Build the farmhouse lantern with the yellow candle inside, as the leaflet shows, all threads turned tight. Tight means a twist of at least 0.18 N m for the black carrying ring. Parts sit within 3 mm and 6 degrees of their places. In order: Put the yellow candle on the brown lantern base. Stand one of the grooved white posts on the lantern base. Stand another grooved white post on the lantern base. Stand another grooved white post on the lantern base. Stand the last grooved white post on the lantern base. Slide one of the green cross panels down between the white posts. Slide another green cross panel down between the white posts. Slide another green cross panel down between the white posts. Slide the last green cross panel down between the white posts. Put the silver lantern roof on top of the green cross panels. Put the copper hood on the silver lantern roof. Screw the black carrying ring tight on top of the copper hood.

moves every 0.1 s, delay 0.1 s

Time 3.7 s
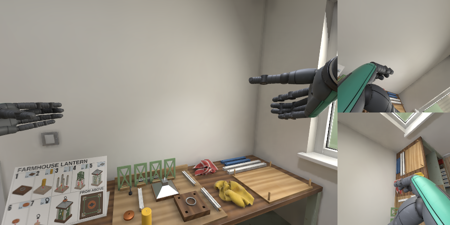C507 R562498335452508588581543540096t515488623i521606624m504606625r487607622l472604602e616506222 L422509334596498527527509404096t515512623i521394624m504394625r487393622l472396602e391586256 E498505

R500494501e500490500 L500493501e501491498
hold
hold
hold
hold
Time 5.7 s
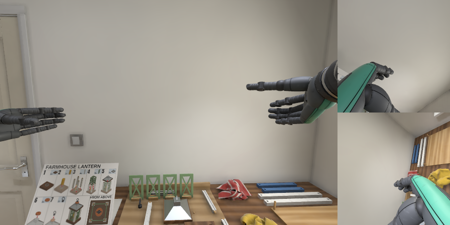C506 R562499337452508588581543540096t515488623i521606624m504606625r487607622l472604602e613508219 L422510335596498527527509404096t515512623i521394624m504394625r487393622l472396602e389588256 E498505

B543439558
B542440557
B540442556
B537445553
B534449549
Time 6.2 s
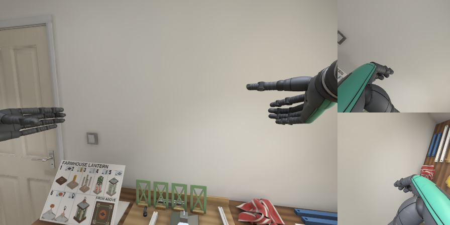C506 R562500337452508588581543540096t515488623i521606624m504606625r487607622l472604602e613508219 L422510335596498527527509404096t515512623i521394624m504394625r487393622l472396602e388588256 E498505

B531454544
B527459539
B523465533
B519472527
B514479520
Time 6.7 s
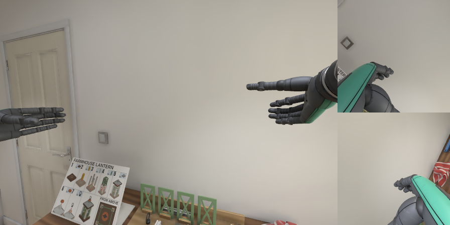C506 R562500337452508588581544540096t515488623i521606624m504606625r487607622l472604602e614508221 L422510335596498527527509404096t515512623i521394624m504394625r487393622l472396602e389588255 E498505

L497500498 B509486513
hold
R497498497
hold
hold
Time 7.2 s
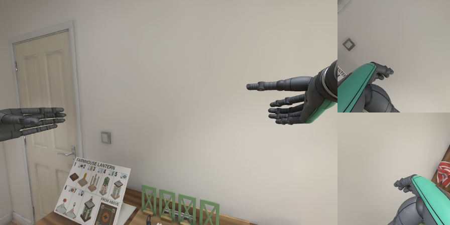C506 R562500337452508587581543540096t515488623i521606624m504606625r487607622l472604602e616508223 L422510336596498527527509404096t515512623i521394624m504394625r487393622l472396602e391588256 E498505

hold
hold
hold
hold
hold
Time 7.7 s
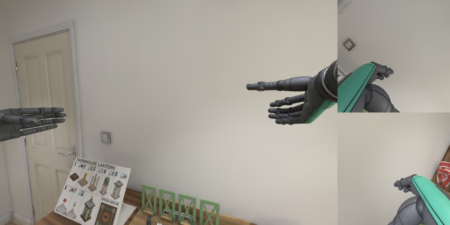C506 R562500337452508588581543540096t515488623i521606624m504606625r487607622l472604602e616508223 L422510336596498527527509404096t515512623i521394624m504394625r487393622l472396602e391588256 E498505

E500501
E496516
E488544
E478580
E469610
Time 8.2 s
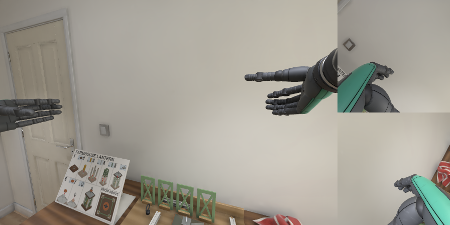C511 R559497338450508586580543542096t515488623i521606624m504606625r487607622l472604602e616506226 L420508333596498529529509405096t515512623i521394624m504394625r487393622l472396602e390586253 E496510

E464626
E465624
E471605
E481570
hold
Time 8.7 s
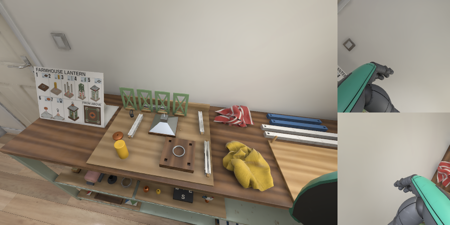C545 R540484349437508577572543554096t515488623i521606624m504606625r487607622l472604602e615492248 L403495322590498544544509411096t515512623i521394624m504394625r487393622l472396602e387572238 E487544

hold
hold
hold
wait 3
R500500500500500501500
R500500501500499503500
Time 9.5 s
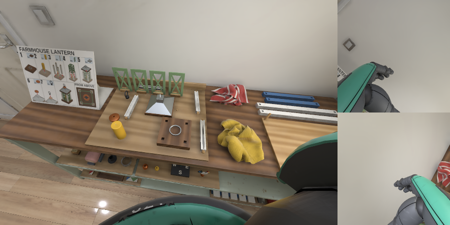C550 R537482351435508576571543556096t515488623i521606624m504606625r487607622l472604602e614491252 L401493321589498546546509412096t515512623i521394624m504394625r487393622l472396602e387571237 E485549

R499501502499497506500
R498502504498496510500
R497502505498495514500e506511505
R496502506498493518500e508516507
R495502506497491521500e510521510
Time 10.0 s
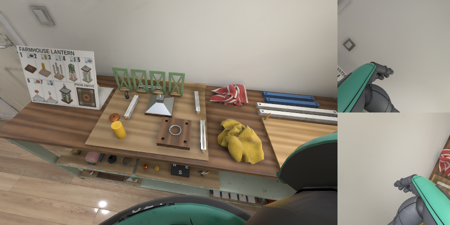C550 R536483353430498571559555559096t515488623i521606624m504606625r487607622l472604602e616494254 L401493321589498546546509412096t515512623i521394624m504394625r487393622l472396602e387571237 E485549

R494502507496490525500e510525513
R493502508495489529500e510529515
R492501508494488532500e510534517
R492499507494486535500e508538519
R492497507493485539500e506542521
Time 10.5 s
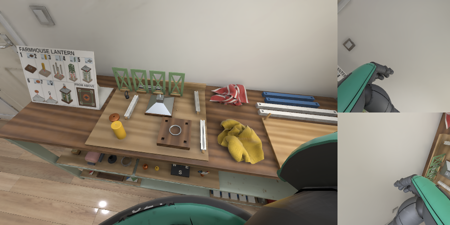C550 R532482356426467559513579560096t515488623i521606624m504606625r487607622l472604602e621508261 L401493321589498546546509412096t515512623i521394624m504394625r487393622l472396602e387571237 E485549

R492496507492484542500e503543522
R492496507490482544500
R493495506490481545500
R494496507489480547500
R495496507488479549500e484553528
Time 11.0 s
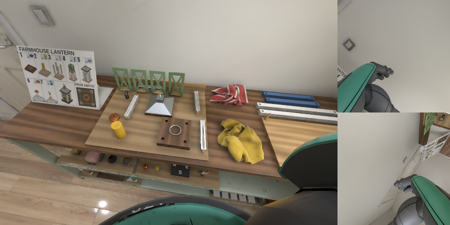C550 R529479359452427549437567539096t515488623i521606624m504606625r487607622l472604602e622530272 L401493321589498546546509412096t515512623i521394624m504394625r487393622l472396602e387571237 E485549

R496498508487478550500e478550527
R496500508486477551500e474547526
R495504508486476551500e466549527
R493508508486475551500e460548525
R490512508486474551500e455544523
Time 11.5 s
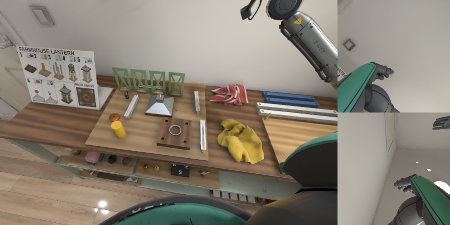C550 R529479364504420560400491495096t515488623i521606624m504606625r487607622l472604602e610556286 L401493321589498546546509412096t515512623i521394624m504394625r487393622l472396602e387571237 E485549

R486516507485474551500e451539521
R481520506484474550500e447535519
R475525505483474550500e443531516
R465532505481472550500e441525513
R449544506476467552500e439520510
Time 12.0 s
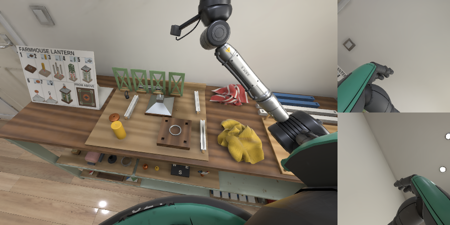C550 R520490368526459588456414474096t515488623i521606624m504606625r487607622l472604602e585575296 L401493321589498546546509412096t515512623i521394624m504394625r487393622l472396602e387571237 E485549

R430560505469462553500e440514507
R415574500464461551500e447509505
R411582492461465545500e457504503
R417585482460471537500e466501501
R428583473461479530500e473499500
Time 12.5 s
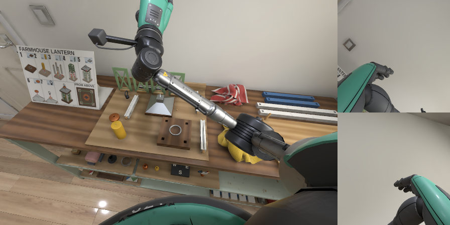C550 R479527368473521594541414531096t515488623i521606624m504606625r487607622l472604602e557582300 L401493321589498546546509412096t515512623i521394624m504394625r487393622l472396602e387571237 E485549

R440579467463485524500e478498500
R451574463466491518500e481498500
R461568461468495514500e483498500
R471561461471498510500e485498500
R479554463475500506500e487498500
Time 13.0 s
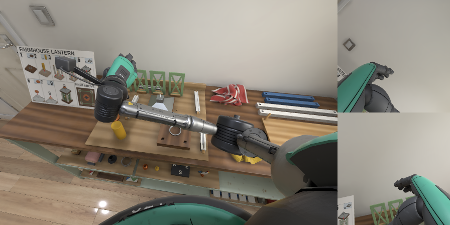C550 R451567349443554562554467578096t515488623i521606624m504606625r487607622l472604602e545581300 L401493321589498546546509412096t515512623i521394624m504394625r487393622l472396602e387571237 E485549

R486546465479502503500e489498500
R491538469483503502500e490498500
R495531474486503501500e492498500
R497524480489503500500e494498500
R499516485492502499500e495499500
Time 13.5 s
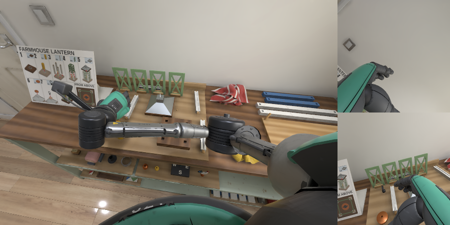C550 R445589332442568545559496581096t515488623i521606624m504606625r487607622l472604602e540580299 L401493321589498546546509412096t515512623i521394624m504394625r487393622l472396602e387571237 E485549

R500510491e497499500
R500505496498500499500
hold
hold
hold
